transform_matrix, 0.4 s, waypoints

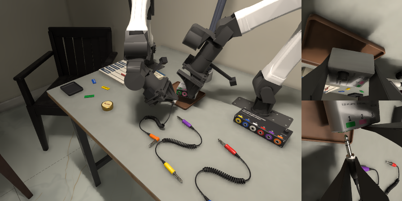R 278 65 57, -36 56 -75, -31 68 66, 12. L 187 85 49, 18 -41 -89, 93 36 3, 62. Camera 739 420 468, -56 -58 -59, -71 70 -2
right matrix: -0.879 -0.309 -0.364 0.278 -0.471 0.684 0.557 0.065 0.077 0.661 -0.747 0.057; gripper: 0.012
left matrix: -0.305 0.934 0.185 0.187 0.839 0.356 -0.413 0.085 -0.451 0.029 -0.892 0.049; gripper: 0.062

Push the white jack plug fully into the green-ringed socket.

right matrix: -0.880 -0.284 -0.381 0.272 -0.463 0.692 0.554 0.062 0.107 0.663 -0.741 0.056; gripper: 0.002
left matrix: -0.306 0.934 0.183 0.186 0.840 0.355 -0.409 0.085 -0.447 0.028 -0.894 0.049; gripper: 0.052
